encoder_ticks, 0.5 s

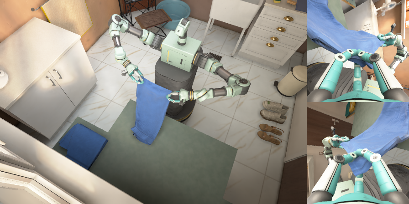R joints 149 48 -147 117 -156 -32 110, 467 -103 1072, 25 88 -40, -27 -33 -90, 0, tips 0 -5 147, 8 -2 147, -4 10 148. L joints 120 61 -110 118 -44 34 -43, 472 109 1041, 26 -88 -39, 27 -32 91, 1, tips 0 2 147, 4 -6 148, -12 -9 146. Torso joints 216. Base. Camera 1133 342 2183, -43 -23 -87, -47 88 0
3741,2599,376,3375,276,1681,3302,0,0,-5,147,8,-2,147,-4,10,148,3413,2747,792,3389,1544,2431,1562,1,0,2,147,4,-6,148,-12,-9,146,216,0,0,2048

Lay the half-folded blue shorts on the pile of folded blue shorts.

3745,2597,376,3373,279,1677,3308,47,0,24,125,-30,-18,111,30,-18,112,3413,2748,796,3388,1549,2433,1564,41,0,-28,124,-31,18,111,20,12,118,216,0,0,2048
